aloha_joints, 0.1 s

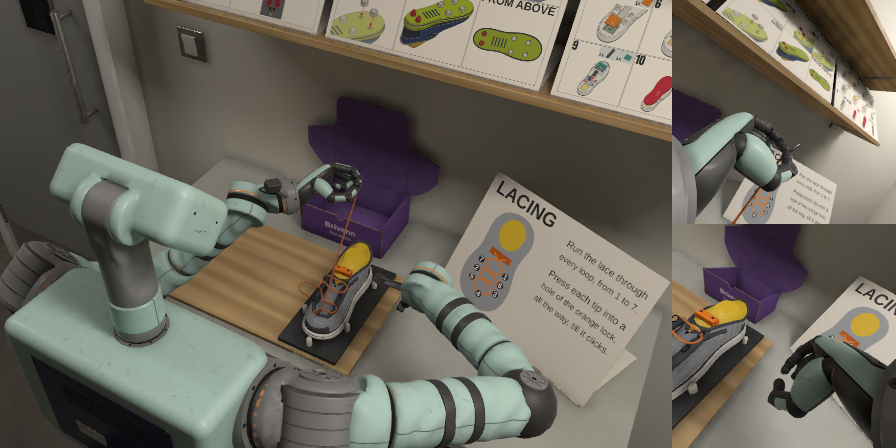R joints 54 58 -63 105 64 -58 88, 512 -153 135, -4 34 -94, 100 2 -3, 3, tips 15 28 91, 15 51 91, 6 36 62. L joints 41 14 -26 118 35 -54 108, 477 -66 414, 16 -98 -10, -97 -14 -21, 0, tips 15 -33 90, 16 -44 92, 6 -38 53. Torso joints 358. Base. Camera -366 -492 1150, 66 37 -65, 49 -87 0
[0.709, 0.249, -0.456, 2.052, 0.614, -0.951, 1.892, 0.00, 0.015, -0.033, 0.090, 0.016, -0.044, 0.092, 0.006, -0.038, 0.053, 0.944, 1.011, -1.098, 1.834, 1.111, -1.017, 1.545, 0.03, 0.015, 0.028, 0.091, 0.015, 0.051, 0.091, 0.006, 0.036, 0.062, 0.358, 0.000, 0.000, 0.000]

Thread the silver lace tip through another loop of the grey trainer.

[0.704, 0.342, -0.427, 2.129, 0.717, -1.010, 1.898, 0.00, 0.016, -0.043, 0.085, 0.018, -0.034, 0.085, 0.006, -0.037, 0.053, 0.944, 1.010, -1.098, 1.835, 1.110, -1.019, 1.546, 0.04, 0.015, 0.028, 0.091, 0.015, 0.051, 0.091, 0.006, 0.036, 0.062, 0.358, 0.000, 0.000, 0.000]
